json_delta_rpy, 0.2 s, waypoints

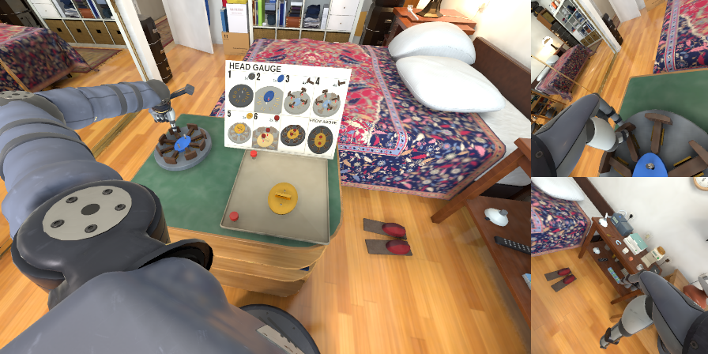R 539 -211 294, -1 0 -100, 80 -60 0, 96, tips 15 -12 123, 21 106 124, 4 106 125, -13 107 122, -28 104 102. L 393 765 48, 0 0 -100, -29 -96 0, 1, tips 16 -35 124, 16 -56 126, 7 -45 63, -10 -43 56, -22 -42 51. Base. Camera 109 49 553, 49 41 -77, 64 -77 0

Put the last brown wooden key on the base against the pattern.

{"right": {"position": {"x": -0.3, "y": -0.2, "z": 0.2}}, "left": {"position": {"x": -0.3, "y": 0.3, "z": -0.4}, "rotation": {"roll": -0.1, "pitch": 0.1, "yaw": -0.6}, "grip": 0.04, "thumb": {"thumb_x": 0.0, "thumb_y": 3.6, "thumb_z": 0.0}, "index": {"index_x": 0.6, "index_y": -1.5, "index_z": -0.5}, "middle": {"middle_x": 0.0, "middle_y": 0.5, "middle_z": 0.7}, "ring": {"ring_x": -0.2, "ring_y": 0.2, "ring_z": -0.1}, "little": {"little_x": 0.3, "little_y": 0.0, "little_z": -0.1}}, "base": {"forward": -0.1, "left": 0.0, "turn_left": 0.0}}
